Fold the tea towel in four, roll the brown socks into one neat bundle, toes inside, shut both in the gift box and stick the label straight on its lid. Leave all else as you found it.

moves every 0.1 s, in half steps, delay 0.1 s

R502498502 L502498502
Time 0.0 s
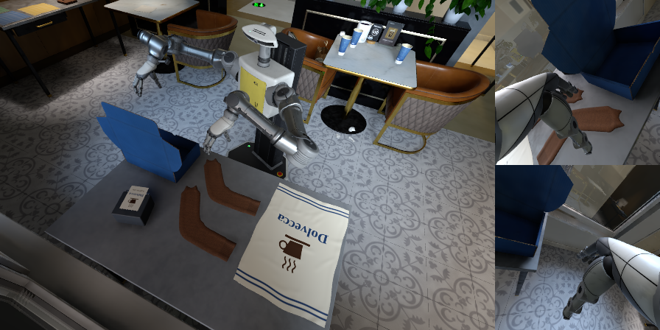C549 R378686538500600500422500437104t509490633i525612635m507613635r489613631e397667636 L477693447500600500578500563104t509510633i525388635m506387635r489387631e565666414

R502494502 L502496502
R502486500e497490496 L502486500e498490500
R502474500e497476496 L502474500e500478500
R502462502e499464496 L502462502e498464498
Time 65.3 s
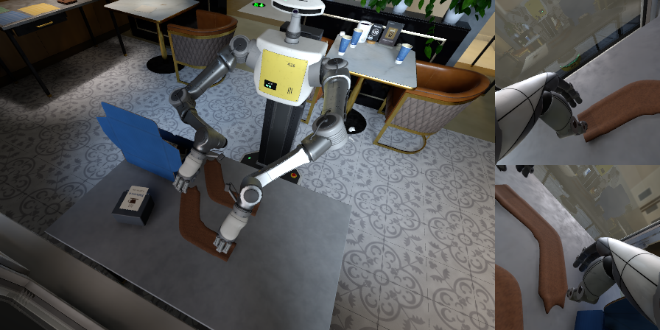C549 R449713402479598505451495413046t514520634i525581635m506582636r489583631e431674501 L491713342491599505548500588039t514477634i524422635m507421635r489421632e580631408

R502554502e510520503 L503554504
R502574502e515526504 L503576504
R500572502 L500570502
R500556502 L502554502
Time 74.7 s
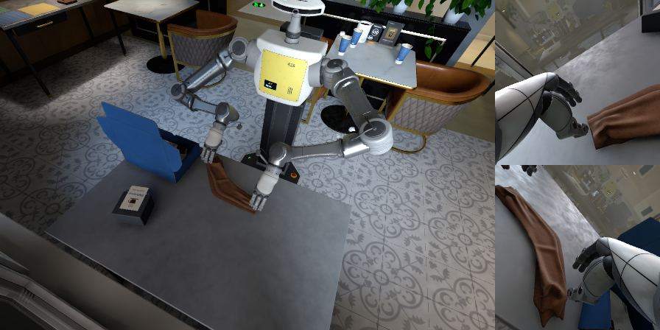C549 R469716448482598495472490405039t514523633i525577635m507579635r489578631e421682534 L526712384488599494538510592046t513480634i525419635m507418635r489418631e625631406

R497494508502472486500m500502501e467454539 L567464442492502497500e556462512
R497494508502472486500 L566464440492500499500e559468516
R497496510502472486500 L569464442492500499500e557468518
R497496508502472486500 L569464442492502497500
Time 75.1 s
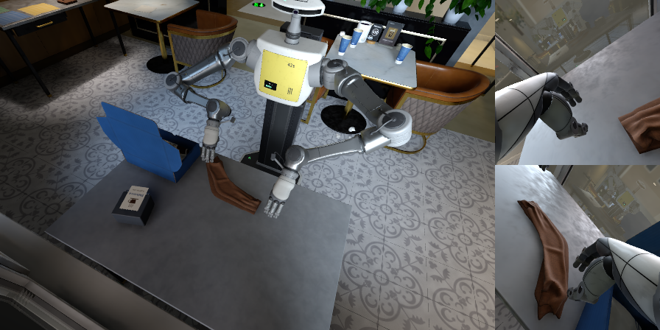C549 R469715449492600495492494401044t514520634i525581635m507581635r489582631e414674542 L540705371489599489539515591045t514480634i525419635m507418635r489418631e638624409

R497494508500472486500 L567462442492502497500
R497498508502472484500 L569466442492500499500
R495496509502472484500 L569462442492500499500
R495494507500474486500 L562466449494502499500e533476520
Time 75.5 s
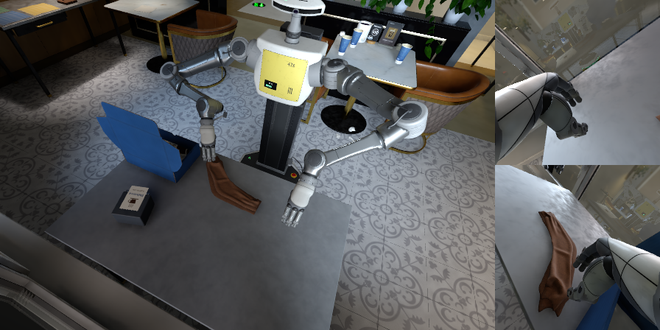C549 R469715451504600496512496401044t514521634i525581635m507581635r489582631e410664549 L555697358491598483541519589045t514480634i525419635m507418635r489418631e649618414

R499496504501484492500 L536478469496500499500
hold
hold
hold
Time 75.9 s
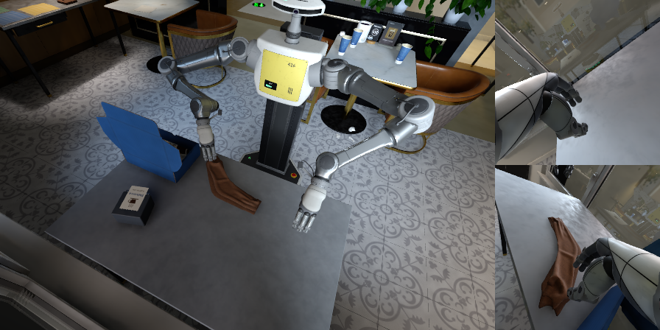C549 R469714451507600497519495402044t514521634i525581635m507581635r489582631e409660550 L559695354491598481541521589045t514480634i525419635m507418635r489418631e651616416

hold
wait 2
L498498502
hold
hold
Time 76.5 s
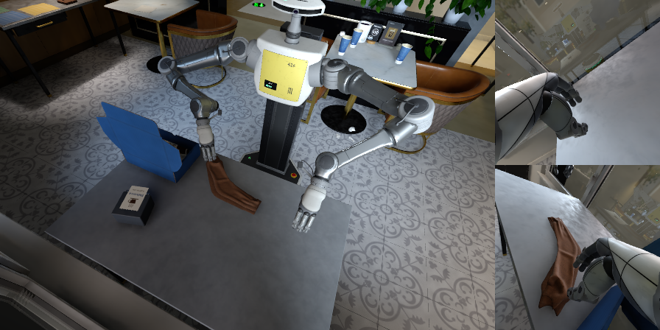C549 R469714451508600497519495402044t514521634i525581635m507581635r489582631e409660550 L559695354491598481541521589045t514480634i525419635m507418635r489418631e651616416

R501504504
R505528509498496498500t500497500i500503500m500503500r500503500
R512554514496494499500t499493500i500507500m500507500r500507500
R512560514496494501500t499493500i500507500m500507500r500507500
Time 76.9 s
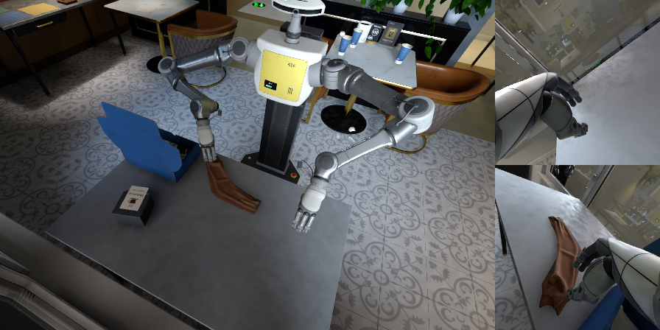C549 R469718452508600496520495402048t513519634i525583635m507583636r489584631e410664552 L559695354491598481541521589045t514480634i525419635m507418635r489418631e651616416

R509554509498496500500
R505544503
R504536499
R502520500
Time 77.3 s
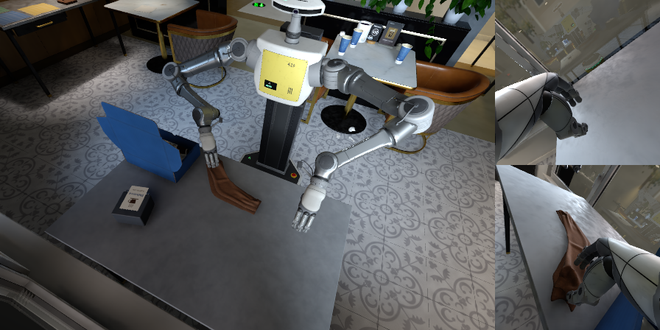C549 R471730453508600495523494403059t512513634i525589635m507589636r489589631e413671554 L559695354491598481541521589045t514480634i525419635m507418635r489418631e651616416

hold
Rt501503500i500498500m500498500r500498500
Rt501507500i500495500m500495500r500495500
Rt501506500m500495500
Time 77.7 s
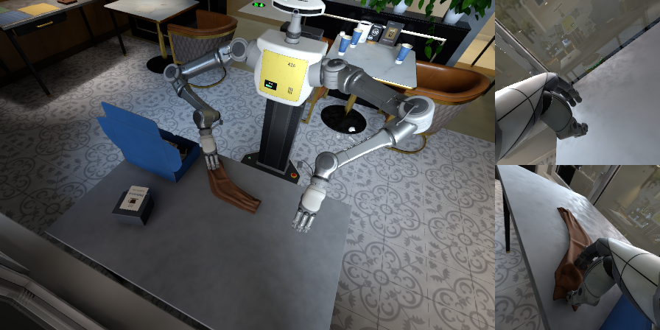C549 R471731453508600496523494403056t513514634i525586635m507587636r489587631e413672554 L559695354491598481541521589045t514480634i525419635m507418635r489418631e651616416

Ri500495500m500495500r500495500
Rt501504500i500495500m500495500r500495500
Rt501504500i500495500m500495500r500495500
Rt501504500i500495500m500494500r500495500
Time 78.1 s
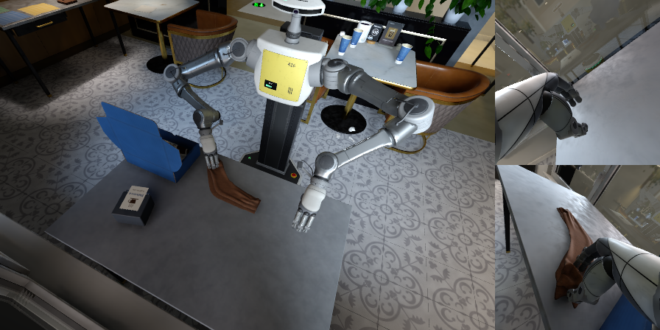C549 R471731453508600496523494403045t513519634i525580635m507580636r489581631e413672554 L559695354491598481541521589045t514480634i525419635m507418635r489418631e651616416

Rt501504500i500496500m500494500r500495500
Rt501504500i500495500m500494500r500495500
Rt501504500i500496500m500494500r500495500
Rt501504500i500496500m500494500r500495500
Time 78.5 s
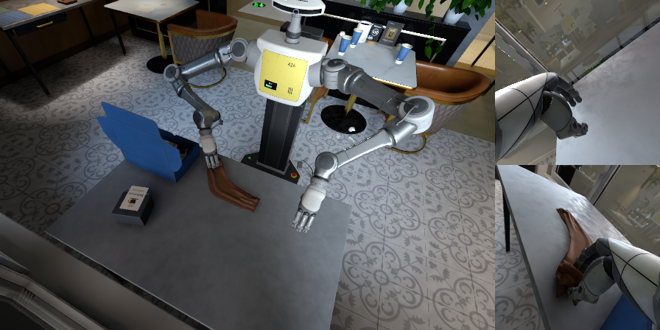C549 R471731453508600495523494403035t514523634i525574635m507573636r489574631e413672554 L559695354491598481541521589045t514480634i525419635m507418635r489418631e651616416

Rt501504500i500496500m500494500r500495500
Rt501504500i500496500m500494500r500495500
Rt501505500i500496500m500494499r500495500
Ri500496500m500494499r500495500
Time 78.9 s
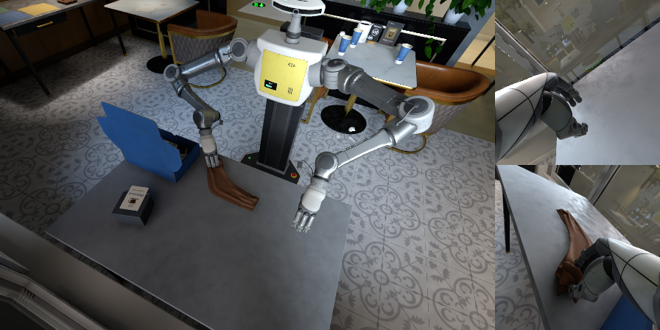C549 R471731453508600495523493403026t515526634i525569635m507567636r489568631e413672554 L559695354491598481541521589045t514480634i525419635m507418635r489418631e651616416

Rt501505500i500496500m500495500r500495500
Rt501505500i500496500m500495500r500495500
Rt501505500i500496500m499495500r500495500
Rt501505500i500496500m499495500r500495500
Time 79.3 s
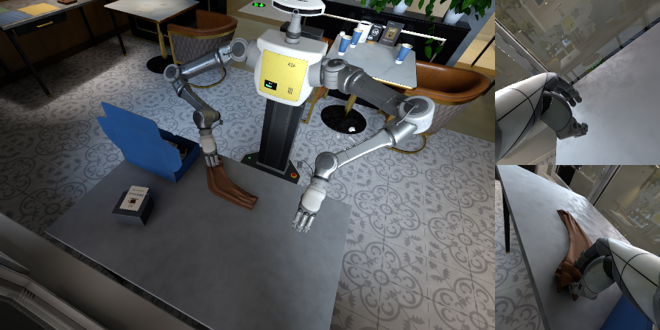C549 R471731453508600495523493403014t515532634i525563635m507561635r489561631e413672554 L559695354491598481541521589045t514480634i525419635m507418635r489418631e651616416

Rt501505500i500496500m500495500r500495500
Rt501506500i500496500m500495500r500495500
Rt501507500i500495500m500500499r500494500
Rt501506499i500495500r500495500
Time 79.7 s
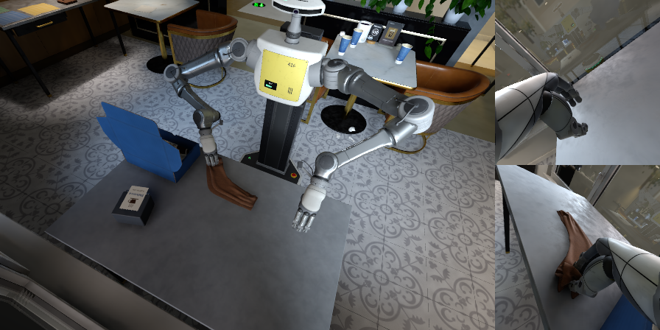C549 R471731453508600495523493403009t516533635i525559636m507558636r489556632e413672554 L559695354491598481541521589045t514480634i525419635m507418635r489418631e651616416

Rt501503499i500494500
Ri500493499
Rt501511498i499495498m500499500r500499499
Rt503522494i497491496m500496499
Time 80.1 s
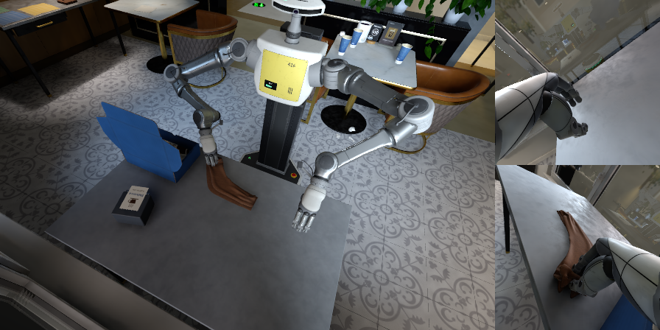C549 R471731453508600495523493403007t516534635i526554636m506559635r489553632e413672554 L559695354491598481541521589045t514480634i525419635m507418635r489418631e651616416

Rt504532488i496487493m500492497
Rt504535486i496485493m499491496r500498499
Rt504533486i496483492
Rt504532487
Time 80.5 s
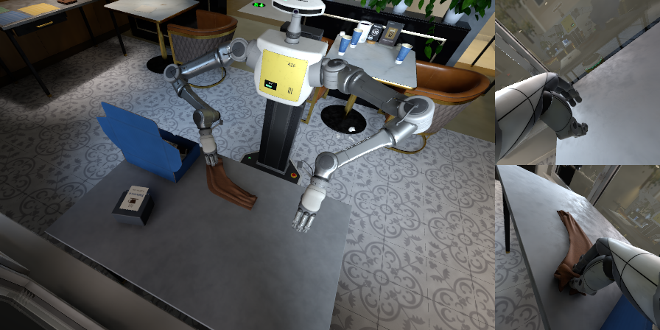C549 R471731453508600495523493403003t516538635i525556636m506559635r488553632e413672554 L559695354491598481541521589045t514480634i525419635m507418635r489418631e651616416

Rt504531487
Rt504531487i494484493
Rt504530487m500491496
Rt504530487
Rt504530487
Rt504530487
R500504502t504530487
Rt504530487
Rt504530487
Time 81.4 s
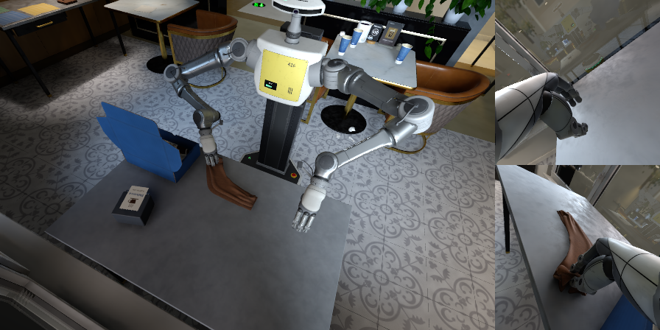C549 R471731453508600495523493403001t517539635i529554635m506559635r488553632e413672554 L559695354491598481541521589045t514480634i525419635m507418635r489418631e651616416

Rt504530487
Rt504530487
Rt504530487
Rt504530487
Rt504530487
Rt504530487
Rt504530487
Rt504530487
R500500500502500500500t504530487
R502480488512500502500t504530487
R506460473523498505500t504530487
R513454460527498506500t503530487
R513460452527498508500t503528487r500499500e498448385
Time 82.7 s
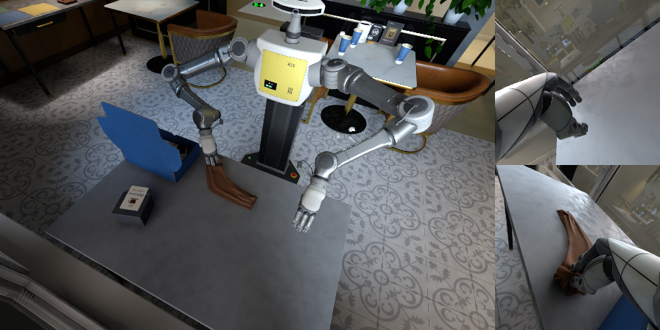C549 R472727450507600503523502403000t517541634i529554636m506558635r489552631e412668546 L559695354492598481541521589045t514480634i525419635m507418635r489418631e651616416

R515472447527498508500t503528487m500492496e510460385
R515484445525498507500t503528487
R515502449523498505500t503529487i492484493m499491496
R514516454519498505500t503529488
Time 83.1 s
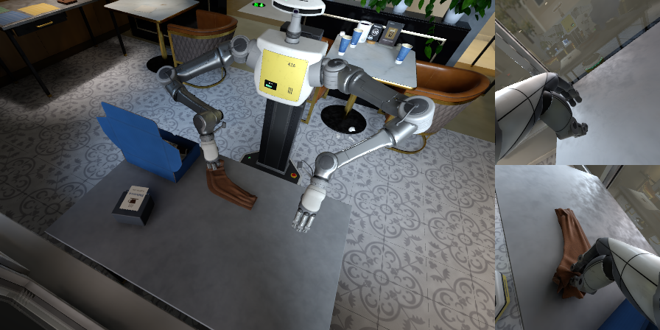C549 R475722438501597525524524406000t517542634i529554636m507557635r489551631e415660518 L559695354492598481541521589045t514480634i525419635m507418635r489418631e651616416

R512524456517498506500t503529487i493482492
R511526460515498506500t503527488
R507516477t502518492i497487495m501498498r500505501
R503506495502500502500t499501498i497502499m501507500r500515501
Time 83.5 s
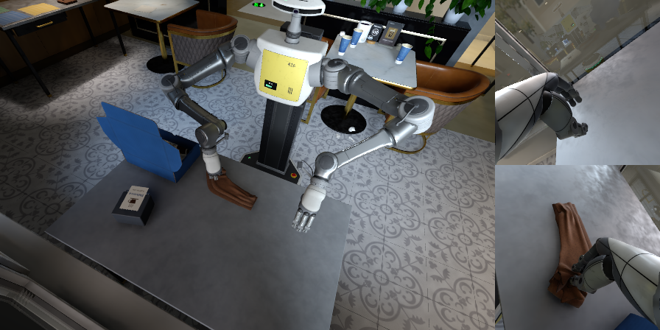C549 R477727430497593538525537411000t517543634i528556636m505556635r489551631e421661506 L559695354491598481541521589045t514480634i525419635m507418635r489418631e651616416

Rt498489500i498508498m501513500r500516500
R498498502t498487501i499513500m500513501r500510499
Rt498487501i500514499r500507499
Rt499495501i500507500m500502500
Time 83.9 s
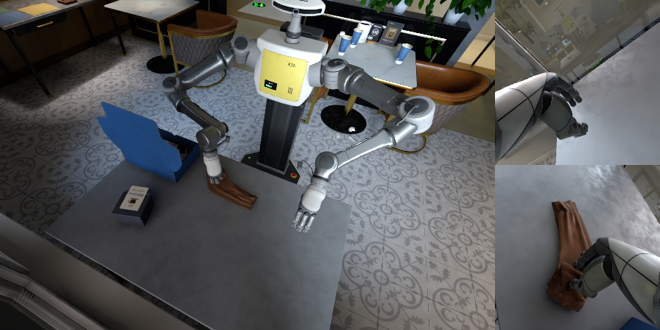C549 R477728430497592538524538411016t516535634i525565635m506569635r488567631e421661505 L559695354491598481541521589045t514480634i525419635m507418635r489418631e651616416

Rt500499500i500501500r500503500
R500492502t500499500i500501500m500501500r500503500
R502462498492500497500t499496500i500504500m500505500r500506500
R503432492483500496500t500499500i500501500m500502500r500502500
